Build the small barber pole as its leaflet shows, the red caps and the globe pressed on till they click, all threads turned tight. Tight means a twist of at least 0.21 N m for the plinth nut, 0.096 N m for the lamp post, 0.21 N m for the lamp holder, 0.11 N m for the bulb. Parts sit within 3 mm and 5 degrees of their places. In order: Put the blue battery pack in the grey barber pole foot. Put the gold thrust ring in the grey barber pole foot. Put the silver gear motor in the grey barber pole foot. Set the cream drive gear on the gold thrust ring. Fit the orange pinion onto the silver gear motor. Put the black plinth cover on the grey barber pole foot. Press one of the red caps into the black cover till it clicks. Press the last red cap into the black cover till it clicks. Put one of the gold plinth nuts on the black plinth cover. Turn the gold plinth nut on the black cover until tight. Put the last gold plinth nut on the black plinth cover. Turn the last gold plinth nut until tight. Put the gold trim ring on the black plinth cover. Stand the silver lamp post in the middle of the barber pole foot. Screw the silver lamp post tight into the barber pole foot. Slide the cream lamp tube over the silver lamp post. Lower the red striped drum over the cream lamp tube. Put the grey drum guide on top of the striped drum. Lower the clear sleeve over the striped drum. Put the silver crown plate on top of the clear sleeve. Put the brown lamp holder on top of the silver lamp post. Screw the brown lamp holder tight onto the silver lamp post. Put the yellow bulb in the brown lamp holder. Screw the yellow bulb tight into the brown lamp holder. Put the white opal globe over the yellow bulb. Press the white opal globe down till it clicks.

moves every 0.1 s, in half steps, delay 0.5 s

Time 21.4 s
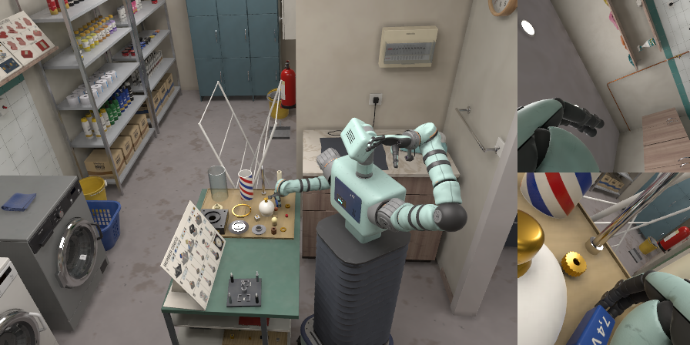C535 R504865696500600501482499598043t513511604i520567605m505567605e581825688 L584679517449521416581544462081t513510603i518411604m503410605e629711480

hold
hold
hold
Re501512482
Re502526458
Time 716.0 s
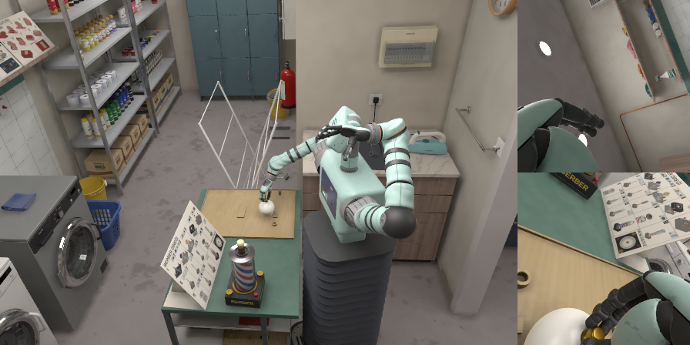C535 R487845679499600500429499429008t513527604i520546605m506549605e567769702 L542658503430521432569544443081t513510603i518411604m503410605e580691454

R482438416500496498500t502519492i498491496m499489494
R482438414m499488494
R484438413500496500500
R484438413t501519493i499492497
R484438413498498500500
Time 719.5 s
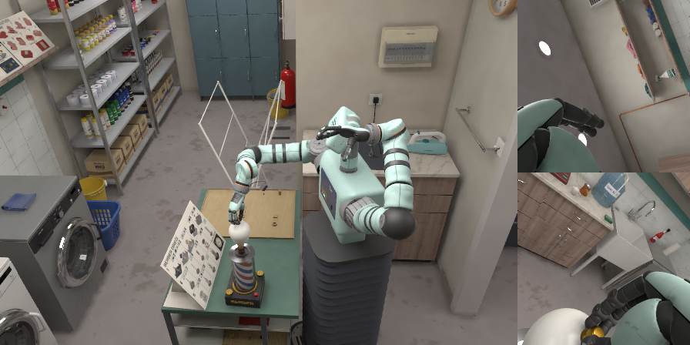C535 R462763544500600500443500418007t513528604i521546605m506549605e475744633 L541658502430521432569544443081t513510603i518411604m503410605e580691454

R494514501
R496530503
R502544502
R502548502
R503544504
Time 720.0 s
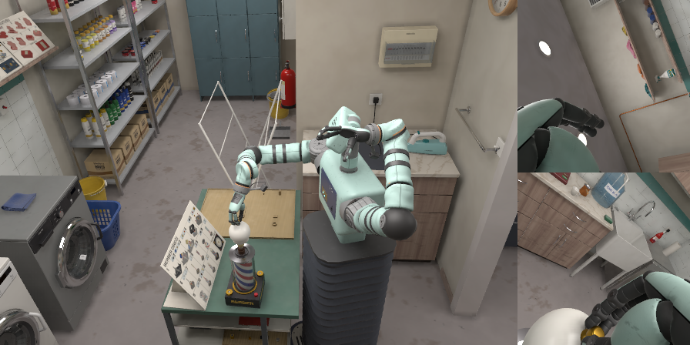C535 R462763544500600500443500418007t513528604i521546605m506549605e475745633 L542659502430521432569544443081t513510603i518411604m503410605e580691454

R503530504
R502516502
hold
hold
hold
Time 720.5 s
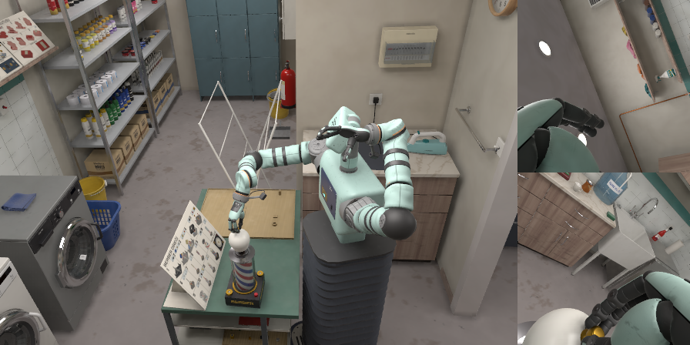C535 R461774544500600500443500418007t513528604i521546605m506549605e476752634 L541659502430521432569544443081t513510603i518411604m503410605e580691454

hold
R503496504
R503496505
R504496507
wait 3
R504498501
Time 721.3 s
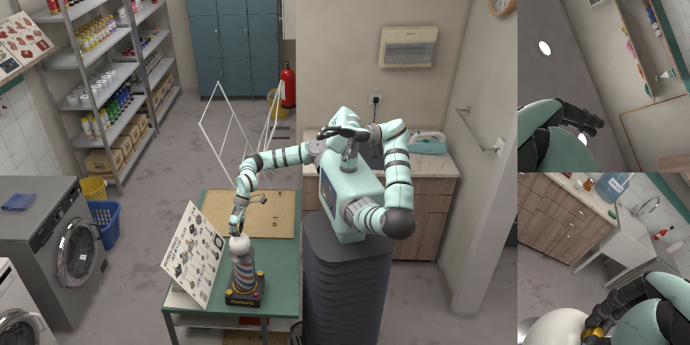C535 R461778544500600500443500418007t513528604i521546605m506549605e477755634 L541659502430521432569544443081t513510603i518411604m503410605e580691454

R506502499
R506504499
R504504499
R502504502
R501506504m498487493
R501506504
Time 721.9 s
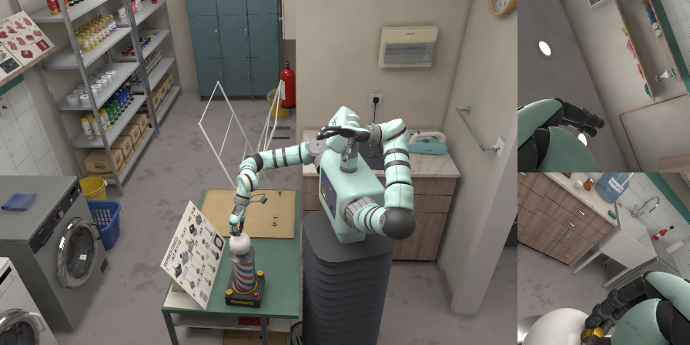C535 R461778544500600500443500418007t513528604i521546605m506549605e477756635 L541659502430521432569544443081t513510603i518411604m503410605e580691454

R503504504
hold
hold
R500498502
hold
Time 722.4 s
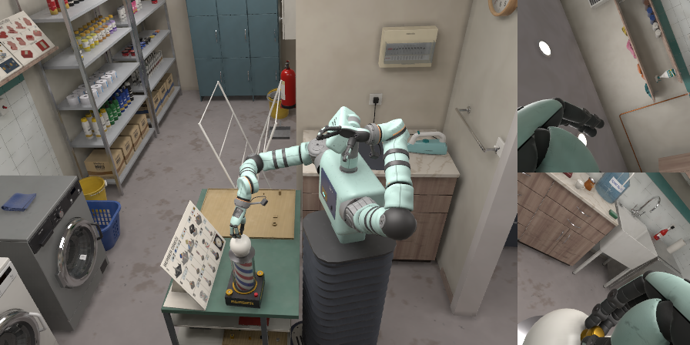C535 R461780544500600500443500418007t513528604i521546605m506549605e477757635 L541659502430521432569544443081t513510603i518411604m503410605e580691454

Rt500518493
Rt500509497i499497499m501494497
Rt501500500i500500501m500499500
Rt500499500i500501500m500501500
Rt500499500i500502500m499501500
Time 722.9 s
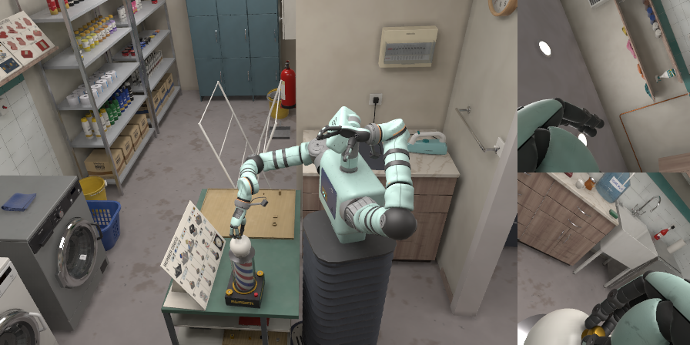C535 R462781544500600500443500418006t514529604i520545605m504549605e477758635 L542658502430521432569544443081t513510603i518411604m503410605e580691454

Rt500499499i500502499m500502499
Rt500498500i500503500m500503500
Rt500497500i500504500m500504500
Ri500503500m500503500
R503498504
R504498507502498500500
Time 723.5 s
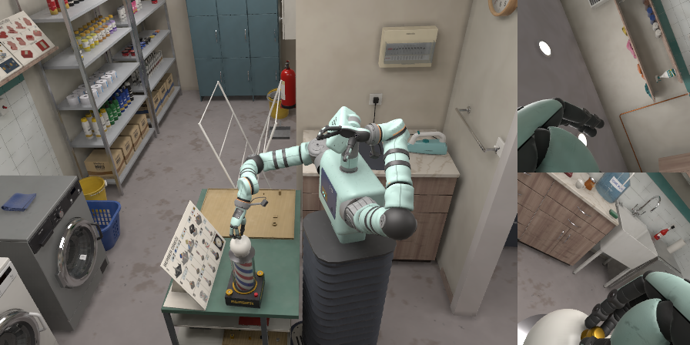C535 R461781544500600500443500418010t514526604i521547605m504550606e477758635 L542658502430521432569544443081t513510603i518411604m503410605e580691454

R504498509
R503502505
R503506504t499501500i500503500
R502506502m501500500
R502504502
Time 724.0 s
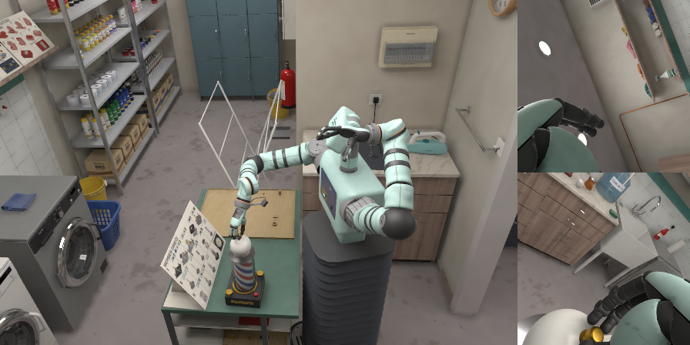C535 R461781544500600500443500418017t514523604i521551605m504554605e477758635 L541659502430521432569544443081t513510603i518411604m503410605e580691454

R502506502i499502500
R502508502i499502501m501501501
R502510502500500500500i499503501
R502512502t500504499i499499500m501499500
R503516504t501511497i499496499m501496499
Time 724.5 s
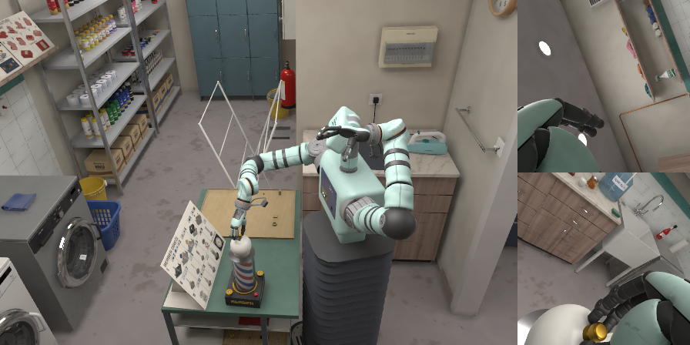C535 R462783545500600501443501418017t513523604i521552605m504554605e477759635 L541658502430521432569544443081t513510603i518411604m503410605e580691454

R501518504t502517495i499493498m500493498
R498518502t502517495
R500520502t502513496i499494498m500495498e504516499
Rt501507498i500497499m500498499e505522497
R498522502t501504500i500498500m500500501
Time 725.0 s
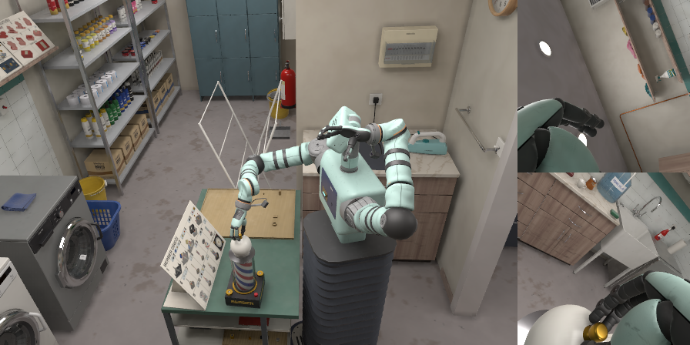C535 R462783545499600500443499418017t513524604i520553605m505554604e478759636 L542658502430521432569544443081t513510603i518411604m503410605e580691454

Rm500500501
hold
Rt501504499
Rm500499500
R498518502t501503499m500500501
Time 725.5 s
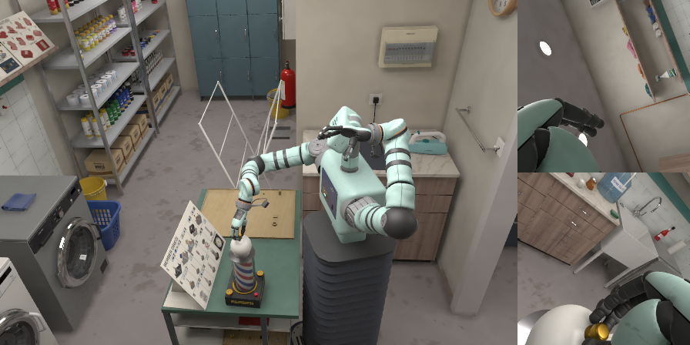C535 R462783545499600500443499418014t512527603i519553605m505552603e478760635 L542658502430521432569545443081t513510603i518411604m503410605e580691454

R498508502t501499500i500502500m500503501
R498502502t501493501i500506501m500507502
R498498502t500492501i500508501m500509502
R500494502t500492501i501508501m500509502
Rt500496500
R504490501i500501500m500501500
R505480503
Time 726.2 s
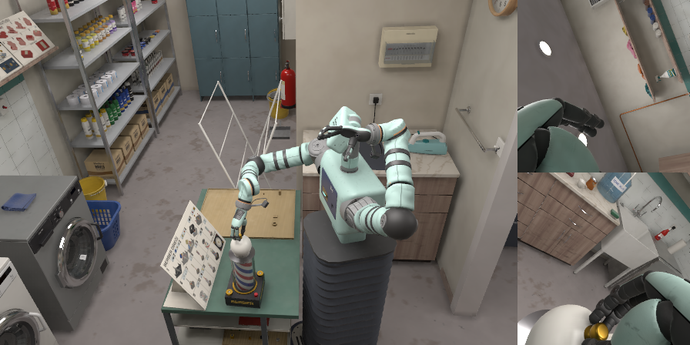C535 R462783545500600500443500418014t512526604i519553605m505552604e478760635 L542658502430521432569544443081t513510603i518411604m503410605e580691454

R503466504
R503452505
R506454521
R514466546
R521478571
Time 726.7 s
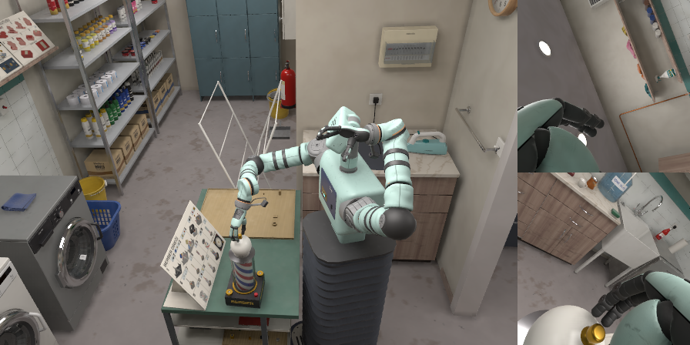C535 R462782545500600500443500418031t513518604i520561606m505562606e478759635 L541658502430521432569544443081t513510603i518411604m503410605e580691454

R525486589
R526490597
R529492598e531496591
R528492592e537498588
R523492581e539494578
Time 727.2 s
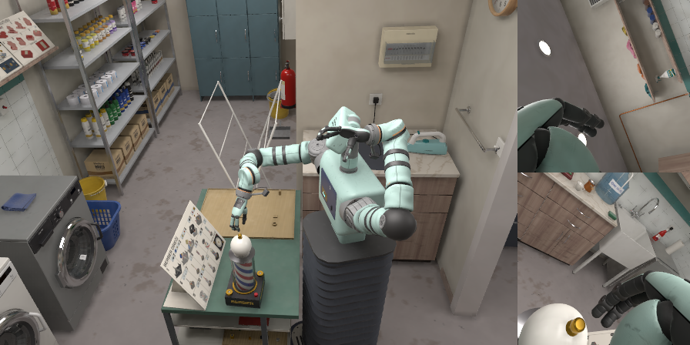C535 R464773551500600500443500418030t513518604i520561606m505561606e477753639 L541659501430521432569544443081t513510603i518411604m503410605e580691454

R519494563e535492560
R513496540
R506498521
R504498509
hold
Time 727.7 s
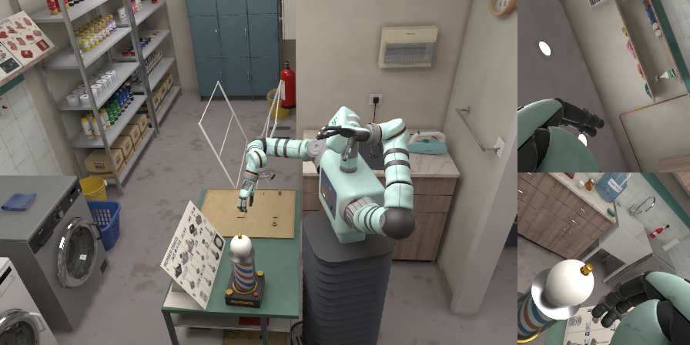C535 R470771576499600499443499418030t513518604i520561606m505561606e484751663 L542658502430521432569544443081t513510603i518411604m503410605e580691454

hold
hold
hold
R502498500
hold
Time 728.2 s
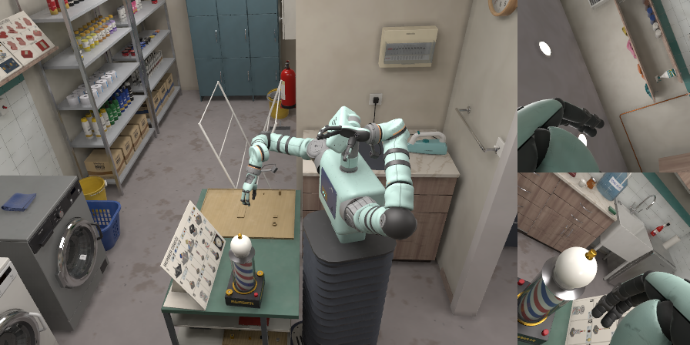C535 R473770584500600500443500418030t513518604i520561606m505561606e490750673 L542658502430521432569544443081t513510603i518411604m503410605e580691454

hold
hold
hold
hold
hold
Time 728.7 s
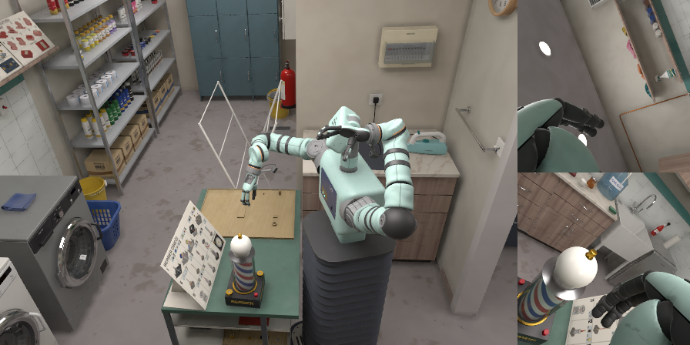C535 R473770584500600500443500418030t513518604i520561606m505561606e490750673 L542658502430521432569544443081t513510603i518411604m503410605e580691454

hold
hold
hold
hold
hold
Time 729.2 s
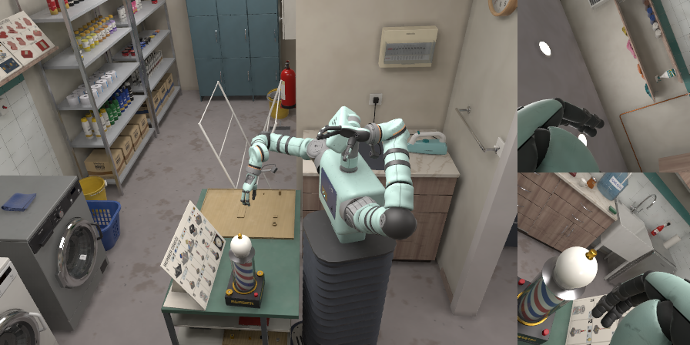C535 R473770584500600500443500418030t513518604i520561606m505561606e490750673 L542658502430521432569544443081t513510603i518411604m503410605e580691454

done
